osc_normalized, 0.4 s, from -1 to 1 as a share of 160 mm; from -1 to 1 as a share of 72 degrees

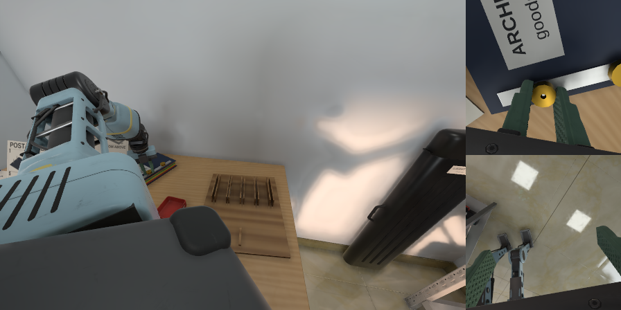R 471 -372 308, 0 0 -100, 0 -100 0, 110. L 154 801 59, 0 1 -100, 100 -8 0, 23. Base. Head 56 33. Camera 161 74 537, 47 70 -54, 83 -56 0

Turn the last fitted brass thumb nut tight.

[0.000, 0.000, 0.000, 0.000, 0.000, 0.000, -1.00, 0.000, 0.000, 0.000, 0.001, -0.002, -0.008, 0.30, 0.000, 0.000, 0.000, 0.000, 0.000]
